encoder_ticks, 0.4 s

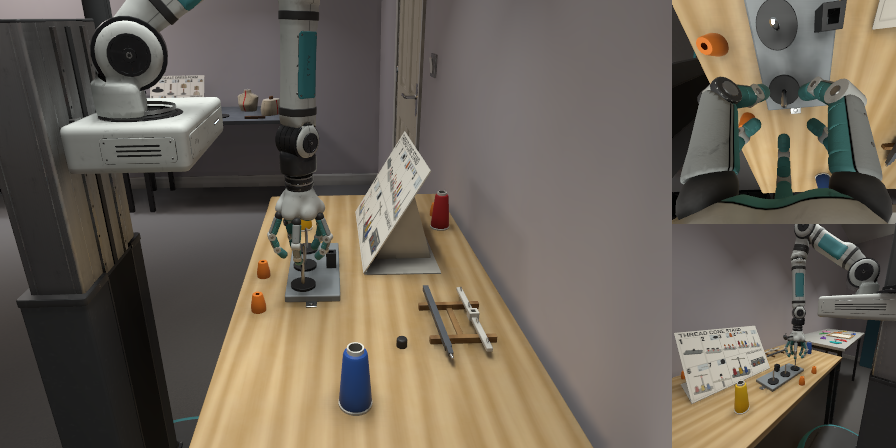R joints -16 43 140 -30 -4 107, 335 86 110, -1 3 -100, 48 -88 -3, 64, tips 0 -40 147, 38 -12 147, 23 32 147, -24 32 147, -38 -12 147. Torso joints 850. Base. Camera 385 -912 589, 3 92 -39, 100 -3 -2
1872,2540,3641,1705,2003,3266,64,0,-40,147,38,-12,147,23,32,147,-24,32,147,-38,-12,147,850,0,0,2048

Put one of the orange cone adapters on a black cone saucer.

1873,2499,3657,1403,2022,3568,64,0,-40,147,38,-12,147,23,33,147,-24,33,147,-38,-12,147,850,0,0,2048
